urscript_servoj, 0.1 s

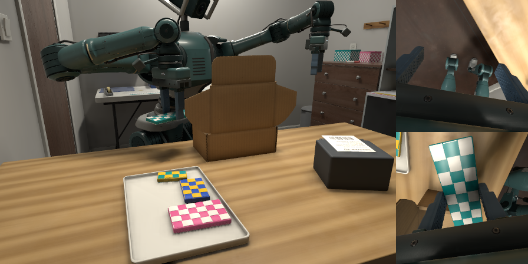R joints 91 106 -74 135 -78 102 -43, 246 -402 123, 1 0 -100, -95 30 -1, 50. L joints 111 28 -94 76 -74 99 -130, 522 144 202, 0 0 -100, 0 -100 0, 110. Torso joints 302. Base. Camera 681 -991 288, -50 82 -29, 86 51 -2
servoj([1.5960, 1.8513, -1.2865, 2.3559, -1.3579, 1.7836, -0.7422]) # right
rq_move(140) # right
servoj([1.9288, 0.4834, -1.6440, 1.3351, -1.2845, 1.7351, -2.2770]) # left
rq_move(0) # left
set_torso([0.302])
set_base([0.000, 0.000, 0.0000])

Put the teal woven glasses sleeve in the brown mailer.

servoj([1.5584, 1.6526, -1.2674, 2.3430, -1.3651, 1.7656, -0.4152]) # right
rq_move(160) # right
servoj([1.9289, 0.4841, -1.6439, 1.3360, -1.2842, 1.7348, -2.2766]) # left
set_base([0.000, 0.000, -0.0001])
